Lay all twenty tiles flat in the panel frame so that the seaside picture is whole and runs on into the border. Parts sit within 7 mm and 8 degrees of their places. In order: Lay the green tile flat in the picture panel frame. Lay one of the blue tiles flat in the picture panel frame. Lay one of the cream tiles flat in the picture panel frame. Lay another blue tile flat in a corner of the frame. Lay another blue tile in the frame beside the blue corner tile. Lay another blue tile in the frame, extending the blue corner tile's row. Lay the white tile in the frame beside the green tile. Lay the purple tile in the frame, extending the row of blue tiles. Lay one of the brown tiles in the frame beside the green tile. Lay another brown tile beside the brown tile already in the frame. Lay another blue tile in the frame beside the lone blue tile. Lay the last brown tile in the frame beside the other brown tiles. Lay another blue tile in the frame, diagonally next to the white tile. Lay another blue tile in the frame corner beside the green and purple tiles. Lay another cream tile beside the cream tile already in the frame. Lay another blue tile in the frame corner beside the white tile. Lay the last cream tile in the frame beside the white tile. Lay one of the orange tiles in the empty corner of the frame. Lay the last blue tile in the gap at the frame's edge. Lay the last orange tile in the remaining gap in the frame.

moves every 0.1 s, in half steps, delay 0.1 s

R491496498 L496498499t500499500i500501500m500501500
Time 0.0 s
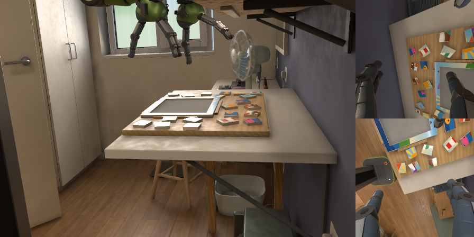C515 R482516503499600500591500459126t500425646i512574647m488574647e415436491 L522516519544588480420548536126t500575645i512426647m488426647e433466560

R489500504 L497498500t500491500i500509500m500509500
R484504513503498500500 L496500502t500488500i500512500m500512500
R476516532507494501500 L498502506501502498500t500489500i500511500m500511500
R466528552514488502500 L495506512501506498500t500489500i500511500m500511500
R451544576520482504500 L494510516503508497500t500489500i500511500m500511500
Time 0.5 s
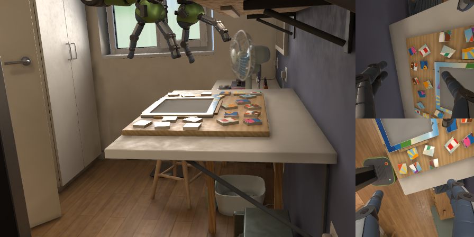C515 R481518505499600501592501460126t500425646i512574647m488574647e414438491 L522516520543588480420548536109t500564646i512438647m488438647e433466560

R432560595527478505500 L493516523503510497500t500489500i500511500m500511500
R412574612532474506500 L491522529504512495500t500489500i500511500m500511500
R395584621535472506500 L489526535504516495500t500489500i500511500m500511500
R377592616536470507500 L486528538505520494500t500489500i500511500m500511500
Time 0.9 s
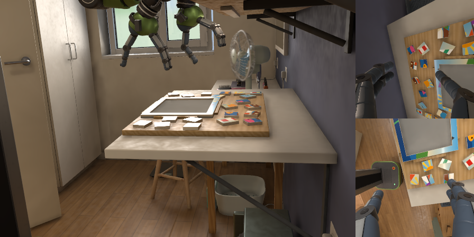C515 R470529523495598517596510474126t500425646i512574647m488574647e407448498 L522519524544587479424549542079t500549646i512452647m488452647e430469562

R364598605538470508500 L483530538505522494500t500489500i500511500m500511500
R352604584536472510500 L479532537507524495500t500489500i500512500m500512500
R345608562533476510500 L475534536507526495500t500489500i500512500m500512500
R341612535528480511500 L470536535510528495500t500493499i500505499m500505499
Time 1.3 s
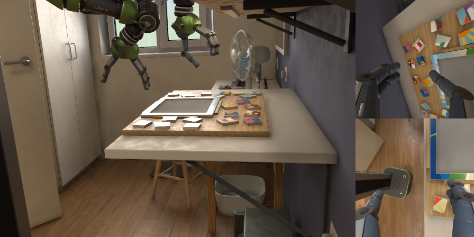C515 R451543539487594533598517491126t500425646i512574647m488574647e398459501 L520524529544587476430549552056t500537646i512464647m488464647e427472565

R338614509522484511500 L467538532510530495500i500503500m500503500
R345618476513488509500 L463538529511532496500t500494498i500505499m500505499
R358624445506494502500 L458538525511534499500t500488497i500510498m500510498
R378630415498498496500 L455536522511534499500t500497500i500502500m500502500
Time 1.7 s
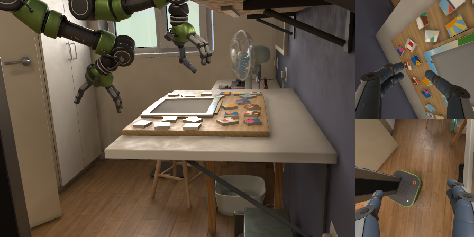C515 R425563543478587543597523503126t500425646i512574647m488574647e383472500 L515531535541587473441548565041t500529645i512471647m488471647e421477569

R396632393490502487500 L455534519511534499500t500504502i500498501m500498501
R411630377484502481500 L455532519511534499500
R417626366478502476500 L456528518511532499500t500504501
R419620360475500474500 L455528519513532500500
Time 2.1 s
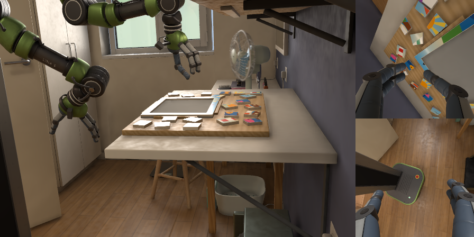C515 R407585527482590541598518503126t500425646i512574647m488574647e370481493 L508537539536589471456544578037t500528645i512473647m488473647e414481571

R416614358472496471500 L452528519513532500500
R410606355471494470500 L451528521514534502500
R401600358469490471500 L448526521514534502500
R387592364469486471500 L445528521516536503500
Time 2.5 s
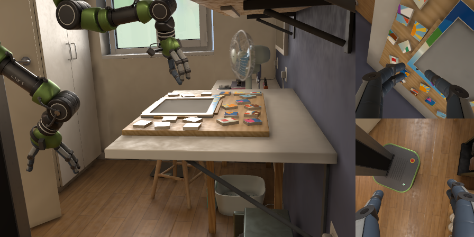C515 R394604504496596528600504503126t500425646i512574647m488574647e356487486 L501542542530591471472538588039t500529646i512473647m488473647e408484573

R372586375468480473500 L441528523516538503500
R351576397471476475500 L437528525517542504500
R332566423476472479500 L431528528519544506500
R315554458482472487500 L431526528520546507500
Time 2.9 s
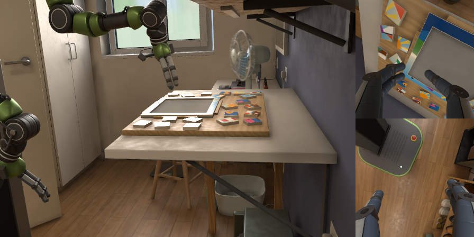C515 R374620482509599513599490513126t500425646i512574647m488574647e339490484 L491547546523594474491529595039t500529646i512473647m488473647e400487576

R308542488487474494500 L431524528522546508500
R304528517493478499500 L436520529522544508500
R303518534498482506500 L438518529520540507500
R304506546502484510500 L443514527519538508500
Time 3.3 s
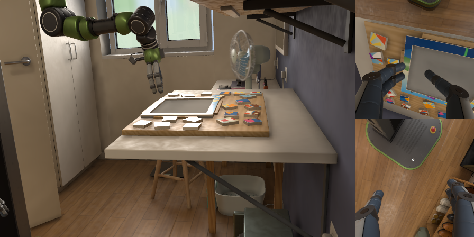C515 R343628478513599507595486529126t500425646i512574647m488574647e320490488 L480551551512597481516517597039t500529646i512473647m488473647e391489579

R305498550504486514500 L444512526519538508500
R313490550505488512500 L448510524519536508500
R324486550505492512500 L451508524518534507500
R346482545505494512500 L459506520516528506500
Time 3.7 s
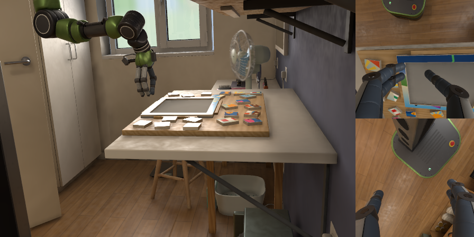C515 R310628486506599510593491537126t500425646i512574647m488574647e305487492 L470553555504599490536508593039t500529646i512473647m488473647e384490582

R373482539505496512500 L467504517512524505500
R406484530 L476504513510518503500
R435488521502498507500 L484502510506512502500
R461492512 L490500505504506501500
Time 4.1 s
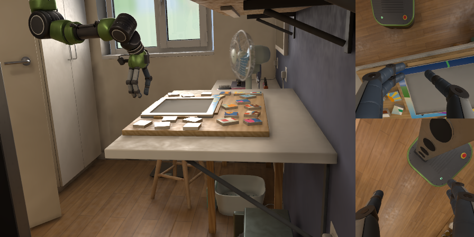C515 R287625493499599513592496539126t500425646i512574647m488574647e295484495 L464554558500600497550502587039t500529646i512473647m488473647e379491584

hold
hold
hold
hold
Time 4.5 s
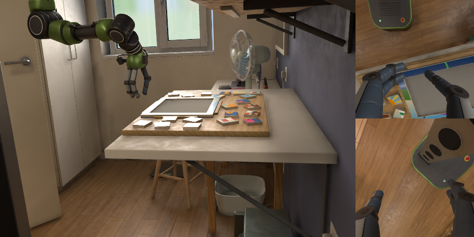C515 R282624494497599513592497540126t500425646i512574647m488574647e293483496 L463554559500600499552501585039t500529646i512473647m488473647e378491584

B503502502
B509506507
B519512514
B528518521
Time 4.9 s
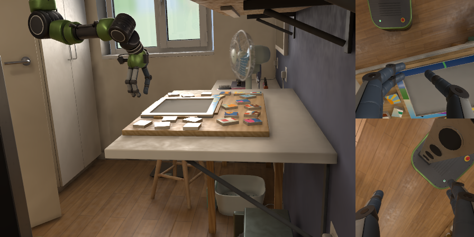C515 R285625494498599513591497541126t500425646i512574647m488574647e295483496 L465554561500600500551500586039t500529646i512473647m488473647e379491585

B537524527
B544529532
B550533536
B554536540
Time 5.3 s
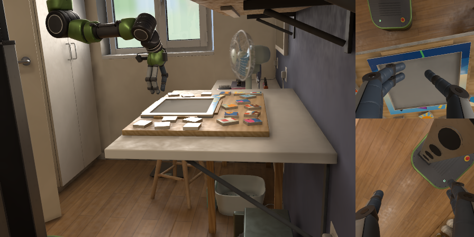C515 R309624493496599513588497548126t500425646i512574647m488574647e316483496 L483554575500600499544500590039t500529646i512473647m488473647e393491591

B556538542
B557539543
B556538542
B554536540
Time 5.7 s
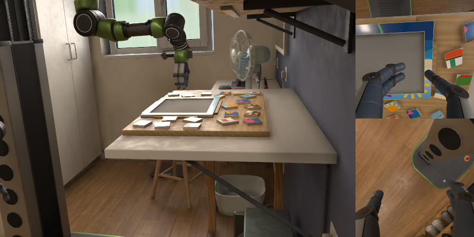C515 R348624497494599512580497560126t500425646i512574647m488574647e358483501 L509554602500600499531501595039t500529646i512473647m488473647e420491607

B551533537
B546530534
B539525529
B530520523
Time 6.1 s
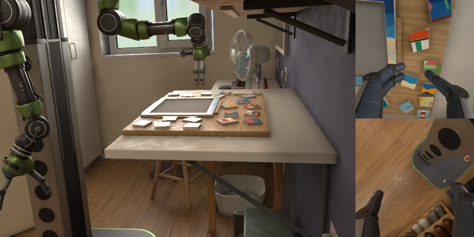C515 R376624503493599511574498568126t500425646i512574647m488574647e385483508 L526555623500600499521501598039t500529646i512473647m488473647e436491619

B521514516
B512508509
hold
hold
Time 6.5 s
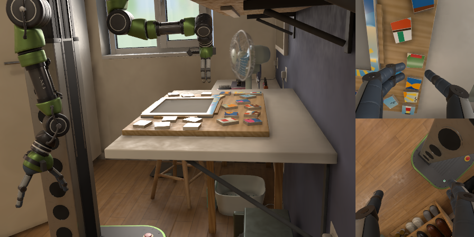C515 R384624505493599511572498570126t500425646i512574647m488574647e393483511 L530555631500600499518501598039t500529646i512473647m488473647e441491623

hold
hold
hold
hold
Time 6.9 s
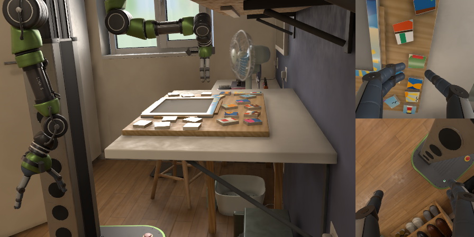C515 R383624504493599511572497570126t500425646i512574647m488574647e393483510 L529554629500600500518500598039t500529646i512473647m488473647e441491623

hold
hold
hold
hold
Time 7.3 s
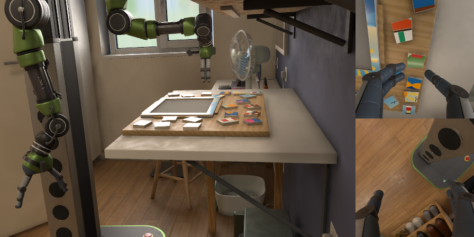C515 R384624505493599511572497570126t500425646i512574647m488574647e393483510 L530554630500600499518501598039t500529646i512473647m488473647e441491623

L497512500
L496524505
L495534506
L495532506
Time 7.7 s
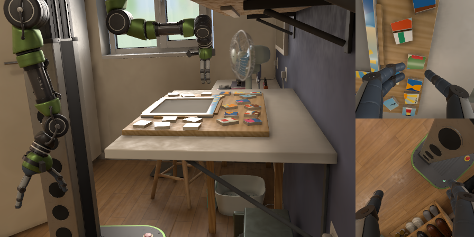C515 R384624505493599511572497570126t500425646i512574647m488574647e393483510 L529557630500600499518501598039t500529646i512473647m488473647e441491623

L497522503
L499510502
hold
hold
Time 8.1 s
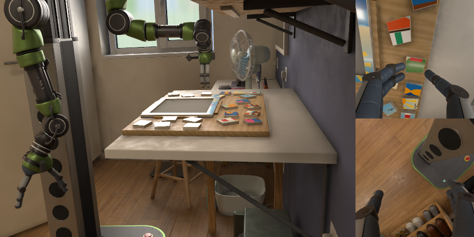C515 R384624505493599511572497570126t500425646i512574647m488574647e393483510 L529560631500600499518501598039t500529646i512473647m488473647e441491623

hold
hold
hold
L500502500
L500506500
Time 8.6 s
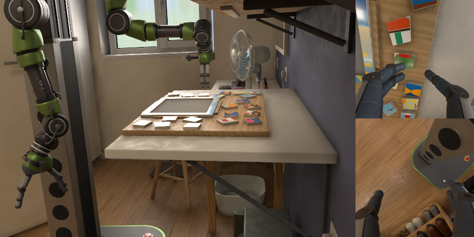C515 R384624505493599511572497570126t500425646i512574647m488574647e393483510 L529560631500600499518501598039t500529646i512473647m488473647e441491623

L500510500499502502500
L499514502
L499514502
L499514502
